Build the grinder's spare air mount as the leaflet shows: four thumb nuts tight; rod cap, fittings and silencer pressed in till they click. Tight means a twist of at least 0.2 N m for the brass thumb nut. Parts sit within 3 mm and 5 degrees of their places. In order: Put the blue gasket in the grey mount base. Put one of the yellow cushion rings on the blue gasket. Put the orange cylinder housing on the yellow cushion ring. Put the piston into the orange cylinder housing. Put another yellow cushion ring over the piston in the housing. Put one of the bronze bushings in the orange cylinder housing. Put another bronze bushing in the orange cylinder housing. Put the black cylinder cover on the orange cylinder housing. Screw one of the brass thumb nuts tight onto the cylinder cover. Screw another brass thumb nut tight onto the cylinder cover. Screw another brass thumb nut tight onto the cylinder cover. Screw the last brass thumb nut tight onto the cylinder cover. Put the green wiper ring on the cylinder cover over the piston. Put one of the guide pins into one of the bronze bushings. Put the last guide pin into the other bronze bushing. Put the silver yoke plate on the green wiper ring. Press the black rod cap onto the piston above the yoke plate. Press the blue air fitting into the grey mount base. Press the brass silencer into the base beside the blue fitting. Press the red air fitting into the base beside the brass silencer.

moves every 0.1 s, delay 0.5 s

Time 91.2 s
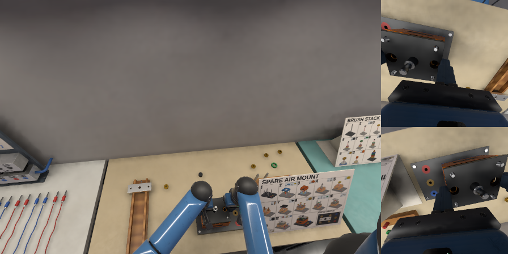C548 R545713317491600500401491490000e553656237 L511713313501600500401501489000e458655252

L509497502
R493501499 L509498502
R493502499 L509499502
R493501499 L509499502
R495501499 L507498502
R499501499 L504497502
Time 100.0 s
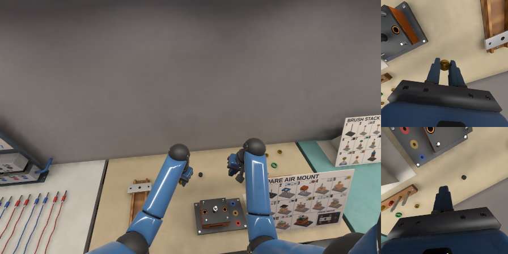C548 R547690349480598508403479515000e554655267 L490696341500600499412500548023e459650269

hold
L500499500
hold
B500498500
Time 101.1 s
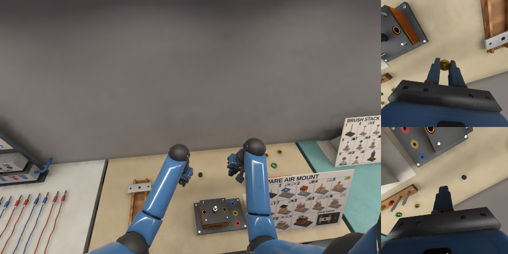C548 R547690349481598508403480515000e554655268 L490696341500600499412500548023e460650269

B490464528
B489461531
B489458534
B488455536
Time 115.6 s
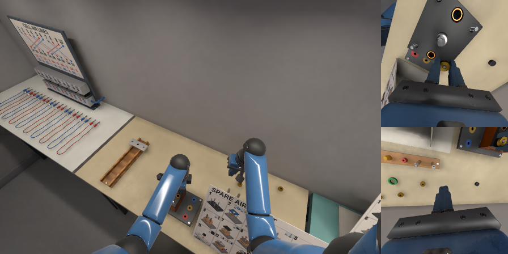C548 R547690349480598508403479515000e554655268 L490711340499600500517500599023e458651267

L500500499500549500515
L500500499500537500511
L500500499499522500500
L500500500500510500500
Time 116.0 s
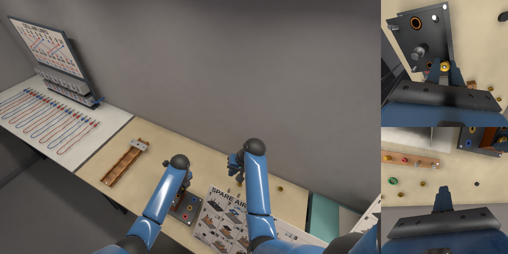C548 R547690349480598508403479515000e554655268 L490711341500600501582500557023e458651267

hold
hold
L500500500500500500500
hold
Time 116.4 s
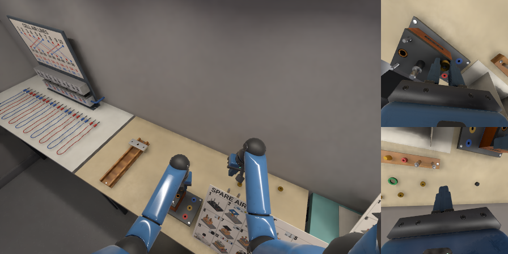C548 R547690349480598508403479515000e554655267 L490711340500600501600500492028e458651267

hold
L500499499500492500500
L500499499500481500500
L500500500500467500500
L500500500500455500500
L500500500500450500500
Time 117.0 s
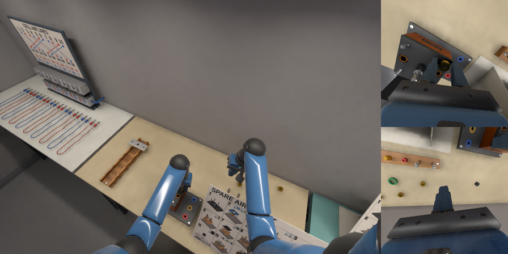C548 R547690349480598508403479515000e554655268 L490711341500600501598500483034e458651267

L500500500500449500500
L500499500500449500500
L500499500500449500500
L500500500500448500500
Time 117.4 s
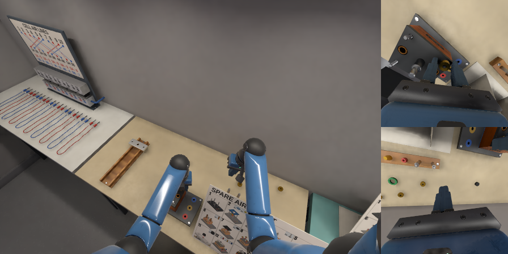C548 R547690349480598508403479515000e554655268 L490711340500600501599500512034e458651267

L500500500500448500500
L500500499500449500500
L500500499500449500500
L500500500500449500500
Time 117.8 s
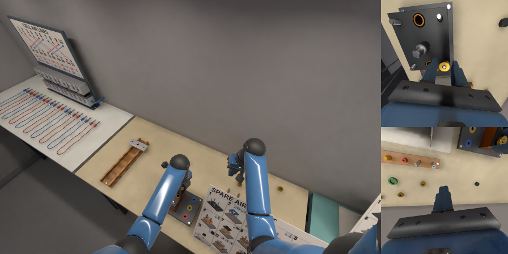C548 R547690349480598508403479515000e554655268 L490711340500600500563500578034e458651267

L500499500500449500500
L500499500500448500500
L500500500500448500500
L500500500500449500500
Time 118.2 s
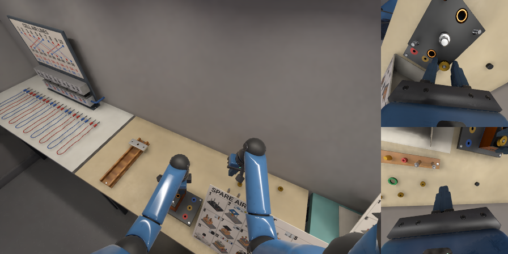C548 R547690349480598508403479515000e554655268 L490711340500600500489500599034e458651267

L500500500500449500500
L500500499500449500500
L500500499500449500500
L500499500500449500500
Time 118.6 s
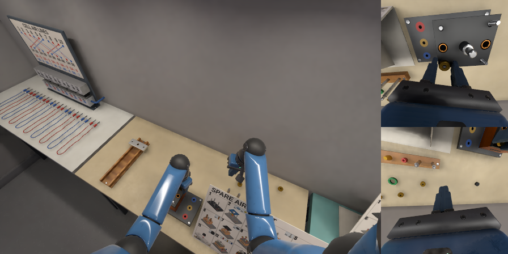C548 R547690349480598508403479515000e554655268 L490711340500600500421500562034e458651267

L500499500500449500500
L500500500500448500500
L500500500500448500500
L500500500500449500500
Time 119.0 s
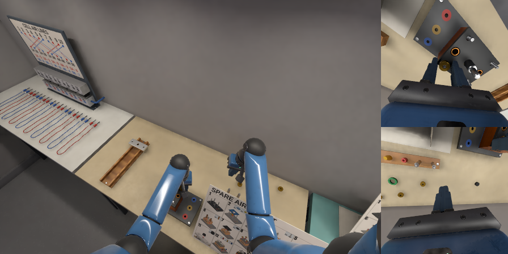C548 R547690349480598508403479515000e554655268 L490711340500600500401500488034e458651267

L500500500500449500500
L500499500500449500500
L500499500501449500500
L500500500501449500500
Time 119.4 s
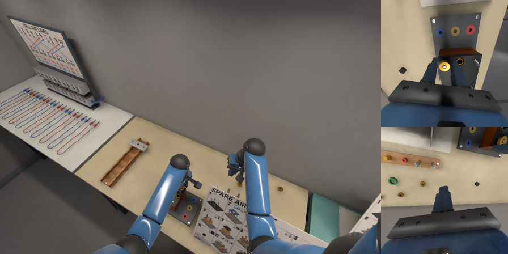C548 R547690349480598508403479515000e554655268 L490711340500600500439500421034e458651267

L500500499500451500482
L500500499500463500500
L500500500500479500500
L500500500500498500500
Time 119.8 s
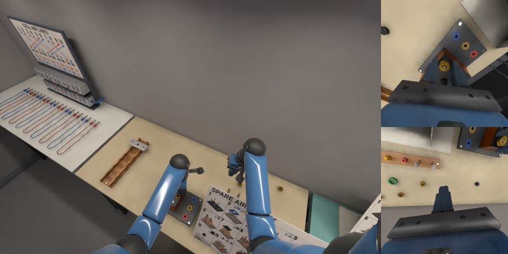C548 R547690349480598508403479515000e554655268 L490711340500600500512499401034e458651267

L500499500500515500500
L500499500500532500500
L500500500500545500500
L500500500500551500490
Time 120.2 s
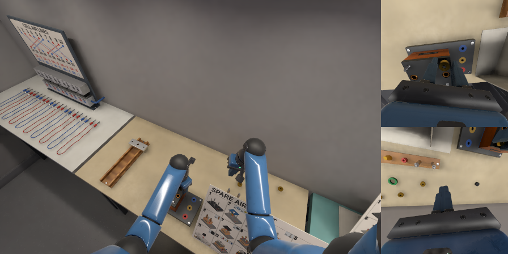C548 R547690349480598508403479515000e554655268 L490711340500600500573500432034e458651267

L500500500500551500500
L500500500500551500500
L500500500500551500500
L500500500500551500500
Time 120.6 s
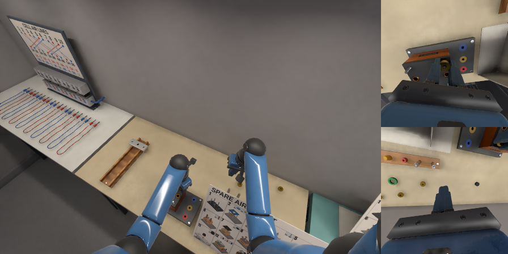C548 R547690349480598508403479515000e554655268 L490711340500600500559500419023e458651267

L500500500500552500500
L500500500500552500500
L500500500499551500500
L500500500499551500500
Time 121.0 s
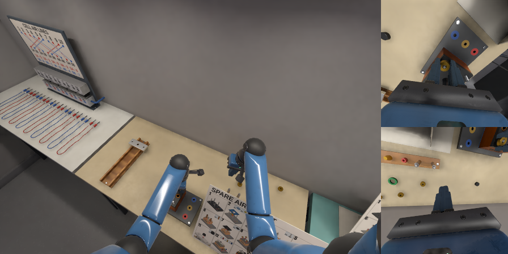C548 R547690349480598508403479515000e554655268 L490711340500600500485500401023e458651267

L500500500500551500500
L500500500500551500500
L500500500500552500500
L500500500500552500500
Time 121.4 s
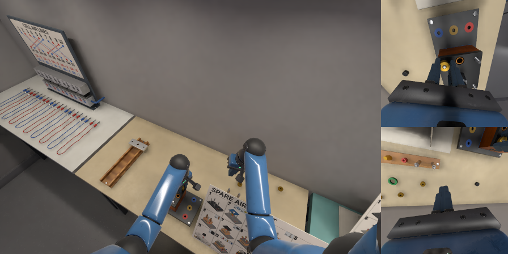C548 R547690349480598508403479515000e554655268 L490711340500600500419500442022e458651267

L500500500500551500500
L500500500500551500500
L500500500500552500500
L500500500500552500500
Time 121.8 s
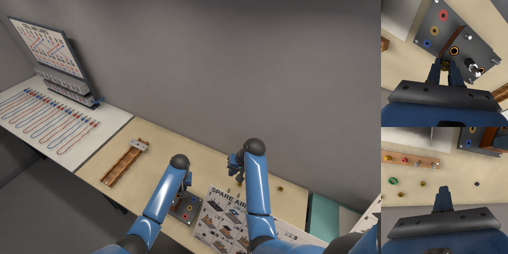C548 R547690349480598508403479515000e554655268 L490711340500600500401500516022e458651267

L500500500500551500500
L500500500500551500500
L500500500499552500500
L500500500499551500500
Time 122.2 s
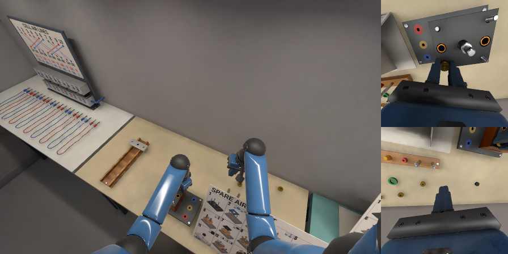C548 R547690349480598508403479515000e554655268 L490711340499600500442500581022e458651267

L500500500500551500500
L500500500500552500500
L500500500500551500500
L500500500500551500500
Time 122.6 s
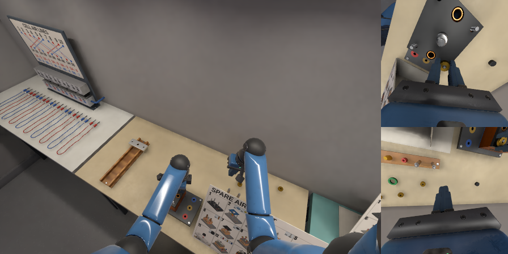C548 R547690349480598508403479515000e554655268 L490712340499600501517499599022e458651267

L500500500500549500515
L500500500500537500512
L500500500500523500500
L500500500500511500500
